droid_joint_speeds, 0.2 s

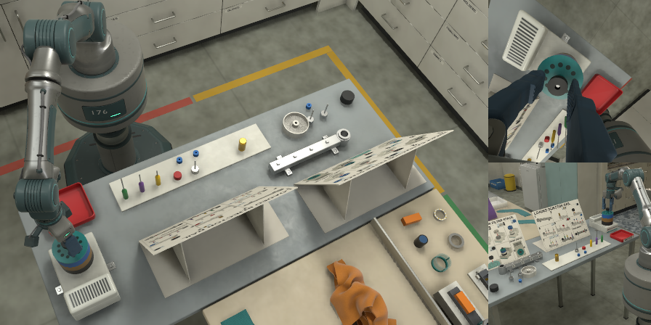R joints 13 46 62 0 71 -133, 704 -159 181, 0 0 -100, -87 -50 0, 43. Torso joints 199. Base. Camera 1268 51 1444, -46 22 -86, 28 96 9

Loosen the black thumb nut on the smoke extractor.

[-0.05, -0.09, 0.19, 0.03, -0.12, 2.29, 0.53, 0.000, 0.000, 0.000, 0.00]
